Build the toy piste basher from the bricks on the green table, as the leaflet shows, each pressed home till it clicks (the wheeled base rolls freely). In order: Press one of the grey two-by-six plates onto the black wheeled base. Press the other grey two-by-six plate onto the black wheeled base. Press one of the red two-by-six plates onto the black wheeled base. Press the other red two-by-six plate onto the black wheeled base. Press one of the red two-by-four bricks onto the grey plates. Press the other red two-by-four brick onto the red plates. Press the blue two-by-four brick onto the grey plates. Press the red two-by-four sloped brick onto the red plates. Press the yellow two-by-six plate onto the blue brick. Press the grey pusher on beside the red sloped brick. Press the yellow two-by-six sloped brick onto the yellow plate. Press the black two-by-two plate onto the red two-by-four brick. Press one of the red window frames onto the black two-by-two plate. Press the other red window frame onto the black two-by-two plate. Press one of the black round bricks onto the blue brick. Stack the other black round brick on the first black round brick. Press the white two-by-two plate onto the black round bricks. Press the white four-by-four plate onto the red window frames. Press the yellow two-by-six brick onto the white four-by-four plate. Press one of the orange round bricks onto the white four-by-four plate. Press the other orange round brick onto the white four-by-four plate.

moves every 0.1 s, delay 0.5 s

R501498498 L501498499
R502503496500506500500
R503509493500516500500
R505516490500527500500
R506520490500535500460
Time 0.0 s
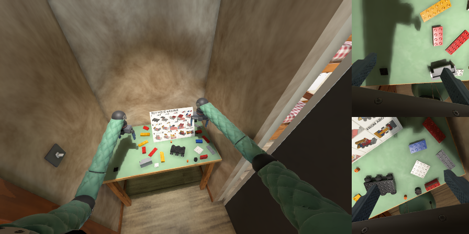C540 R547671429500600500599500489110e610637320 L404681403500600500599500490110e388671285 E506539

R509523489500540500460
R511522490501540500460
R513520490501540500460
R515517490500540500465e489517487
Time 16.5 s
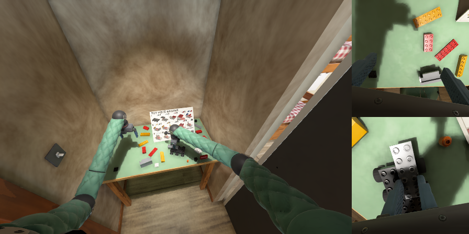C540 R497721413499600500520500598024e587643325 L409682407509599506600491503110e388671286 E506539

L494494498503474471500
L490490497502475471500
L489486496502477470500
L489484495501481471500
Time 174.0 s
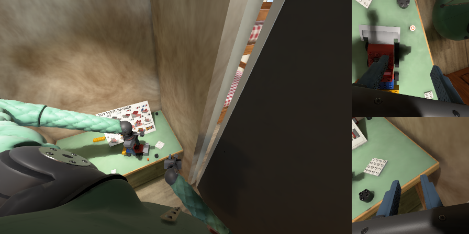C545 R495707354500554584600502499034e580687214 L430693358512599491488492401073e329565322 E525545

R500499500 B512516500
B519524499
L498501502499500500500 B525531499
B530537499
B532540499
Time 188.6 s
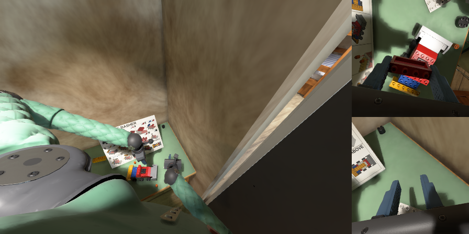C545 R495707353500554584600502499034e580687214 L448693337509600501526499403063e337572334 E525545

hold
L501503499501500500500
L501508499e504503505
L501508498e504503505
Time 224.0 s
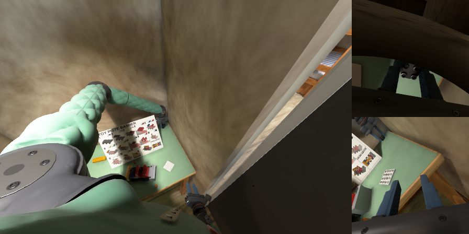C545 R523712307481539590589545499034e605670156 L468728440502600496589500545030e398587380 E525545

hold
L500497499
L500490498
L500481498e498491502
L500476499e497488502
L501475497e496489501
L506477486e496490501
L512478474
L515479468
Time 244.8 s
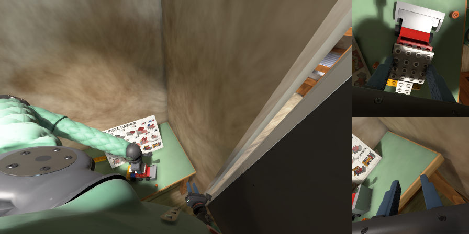C545 R524712308481539590589545499034e606670158 L442701328500600500505500400056e337577334 E525545

L502502498
L502502499
hold
L501500500
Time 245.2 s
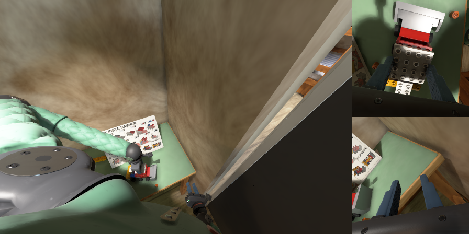C545 R523712308481539590589545499034e606670157 L442701328500600500505500400056e338577334 E525545

hold
L500502500
L500507500
L500512499
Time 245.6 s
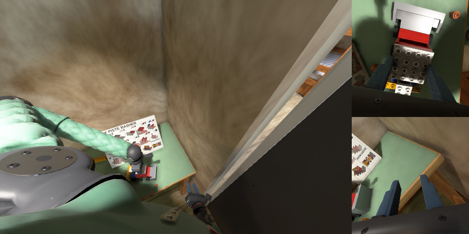C545 R523712308481539590589545499034e606670157 L442703328500600500504500400056e338578335 E525545

L499514499e508507508
L498516499
hold
L497514499
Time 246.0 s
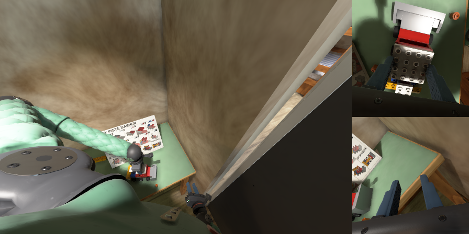C545 R523712308481539590589545499034e606670158 L442703328500600500504500400056e338579335 E525545

L497509499
L497504499
L498503499
hold
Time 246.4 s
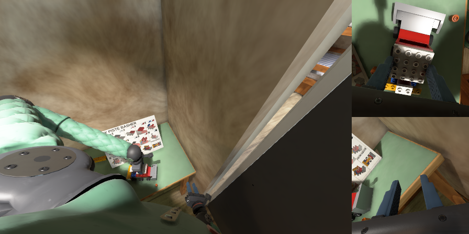C545 R523713309481539590589545499034e606670159 L443704329502600500504500400056e338578337 E525545

hold
hold
hold
hold
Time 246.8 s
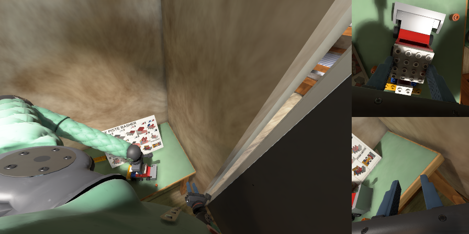C545 R523712309481539590589545499034e606670158 L442704329502600500504500400056e338578336 E525545

L500507499500500501500
L501512498500500500500
L501516498
L500519498
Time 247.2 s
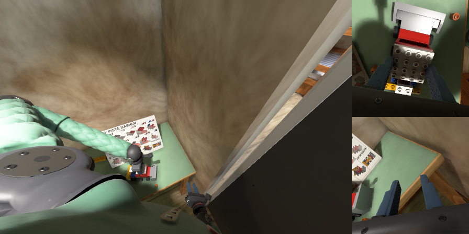C545 R523712308481539590589545499034e606670158 L442704328501600500504500400056e338578336 E525545

L499519498
L498518498
L497512498
L497505498
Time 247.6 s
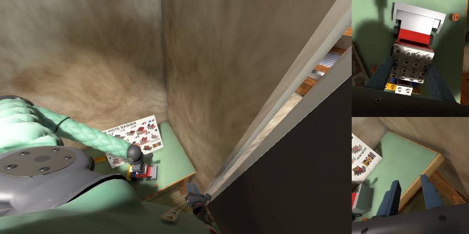C545 R523712308481539590589545499034e606670158 L443704329502600500504500400056e339578336 E525545

L498504498
hold
hold
hold
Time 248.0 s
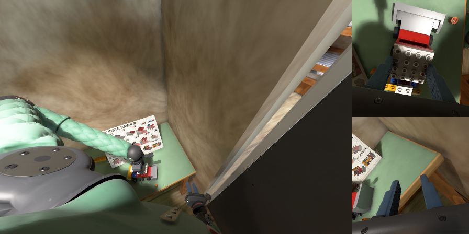C545 R523713309481539590589545499034e605671159 L443704329503600500504500400056e338579337 E525545

hold
hold
hold
L499503498500500501500
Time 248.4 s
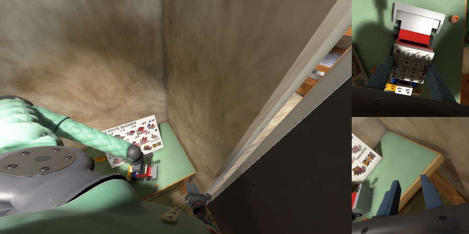C545 R523712308481539590589545499034e606670158 L443703328503600500504500400056e339578336 E525545

L500501498
L501498498500500500513
hold
hold
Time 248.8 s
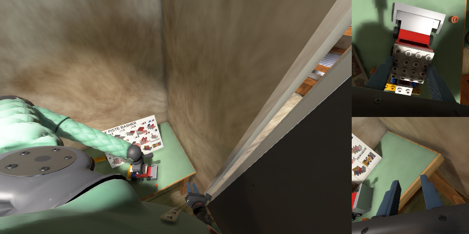C545 R523712308481539590589545499034e606670158 L443704328502600500504500400056e338578336 E525545

hold
L500498498
hold
hold
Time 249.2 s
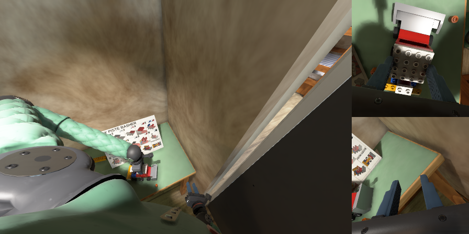C545 R523712308481539590589545499034e606670157 L444703328503600500504500400056e338578335 E525545

hold
hold
L501498499
L501496499
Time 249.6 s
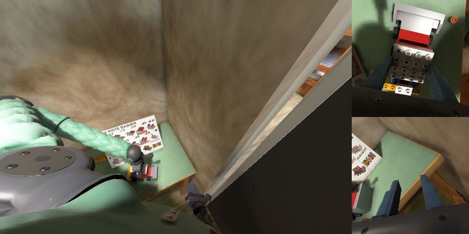C545 R523712308481539590589545499034e606670157 L444703328503600500504500400070e338578335 E525545

L501493499500500501500
L501491500500502503500
L501493500500517502500
L501497500500534501500
L500499499500546500500
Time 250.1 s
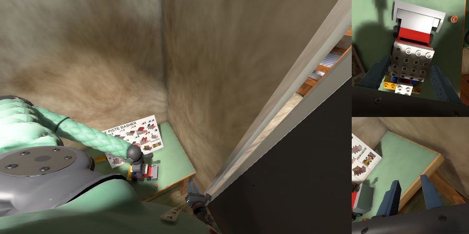C545 R523712308481539590589545499034e606670157 L444703328503600500504500400069e338578335 E525545

L500499499500551500500
L500499499500552500500e502496505
L501499499500552500500
L501499499500549500500
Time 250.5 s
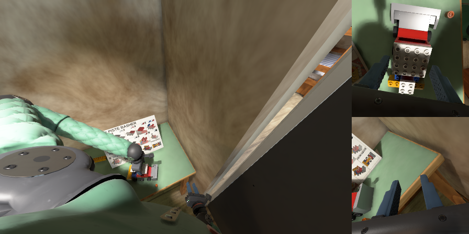C545 R523712308481539590589545499034e606670157 L444701328500600500488500401069e339578336 E525545

L500499498500545500500
L500498499501535500500
L500498499501527500500
L500499499500515500500
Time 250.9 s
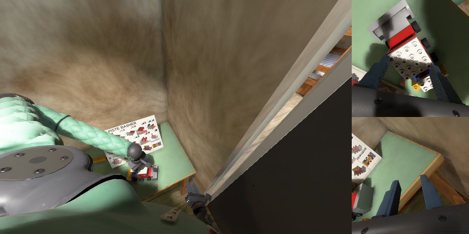C545 R523712308481539590589545499034e606670157 L444700328500600500419500441069e340576337 E525545

hold
hold
hold
L502502498
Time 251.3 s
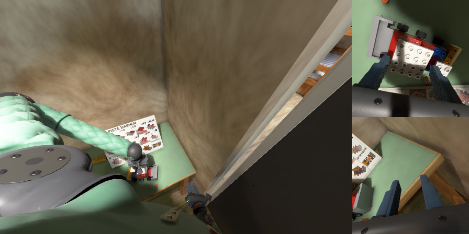C545 R523712308481539590589545499034e606670157 L444700328500600500401500487069e340576338 E525545

L503506497e504503506
L502509497e506504507
L501511498e505505506
L501510499e506505506
L500508499e504504504
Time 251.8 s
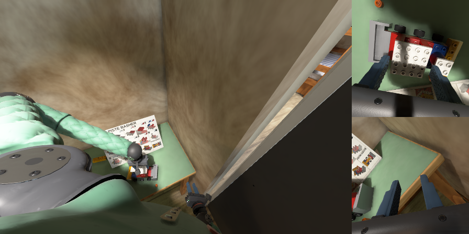C545 R523712308481539590589545499034e606670157 L444701328500600500400500495069e340576338 E525545

L500504499
hold
hold
L500499499500500500497
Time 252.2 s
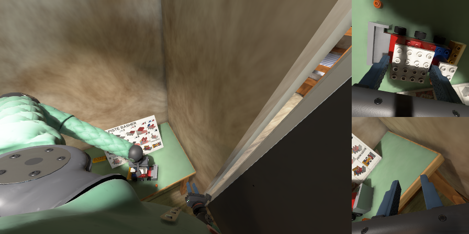C545 R523712308481539590589545499034e606670157 L444705328500600500400500495069e343579341 E525545

L500499499500500500497
L500499499500500500497
L501498499500500500497
hold
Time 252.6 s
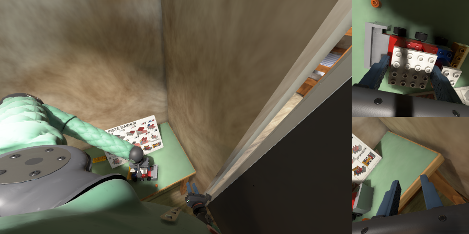C545 R523712308481539590589545499034e606670157 L444707328500600500400500495069e343579341 E525545

L501499499501500500497
hold
L500499499500500500497
L500499499500500500497
L500499498500500500497
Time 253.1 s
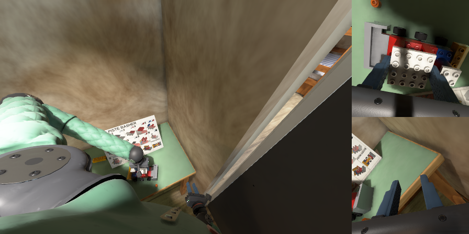C545 R523712308481539590589545499034e606670157 L444707328500600500400500495064e343579341 E525545

L500499498500500500497
L500500499500500500497
L501501499500500500497
L501501499500500500497
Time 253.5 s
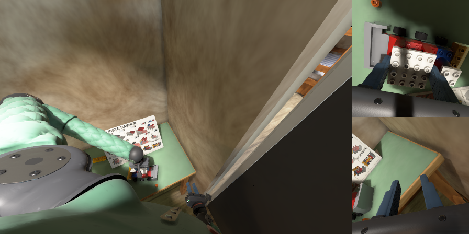C545 R523712308481539590589545499034e606670157 L444707328500600500400500495063e343579341 E525545

hold
L500501499500500500497
L500501498500500500497
L500501498500500500490
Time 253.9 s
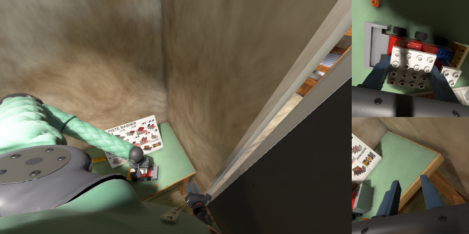C545 R523712308481539590589545499034e606670157 L444707328500600500400500495063e343579341 E525545

hold
L501502498
L501505498
L501509498
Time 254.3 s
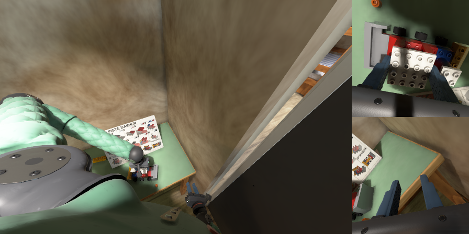C545 R523712308481539590589545499034e606670158 L444707328500600500400500495063e343579341 E525545

L500511498
L499513498
hold
L498510498
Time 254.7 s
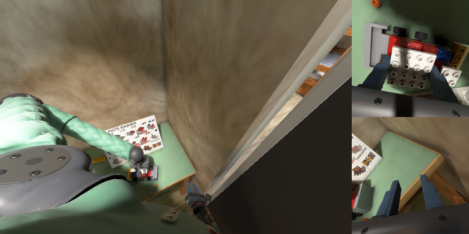C545 R523712308481539590589545499034e606670157 L444707328500600500400500495063e343579341 E525545

L499504498
L499499498
hold
hold
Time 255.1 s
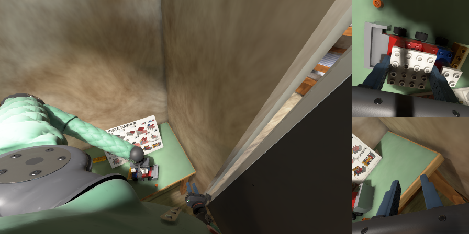C545 R523713309481539590589545499034e606670158 L445709329501600500400501495063e343580342 E525545

hold
hold
hold
L500498498500500500510
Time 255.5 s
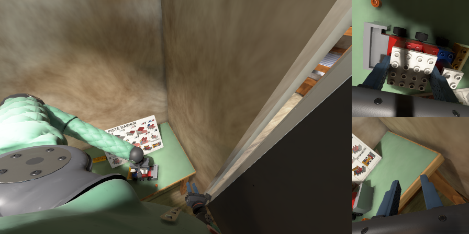C545 R523712308481539590589545499034e606670158 L444708328500600500400500495063e343580342 E525545

L500498498500500500506
hold
hold
hold
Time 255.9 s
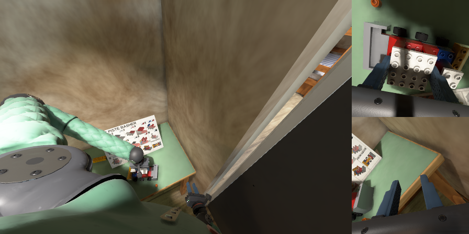C545 R523712308481539590589545499034e606670157 L444709328500600500400500495063e344580341 E525545

L501490499
L500478499
L496467501500498500500
L490461503500495500500
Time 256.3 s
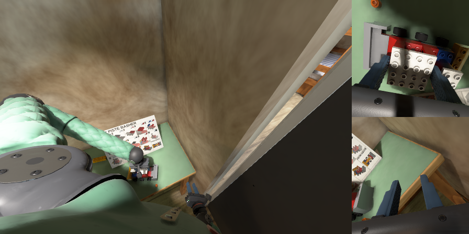C545 R523712308481539590589545499034e606670157 L444708328501600500400501495069e343580341 E525545

L480464505499484499500
L468473505498471499479
L456483505498463499500
L447489501497461499500
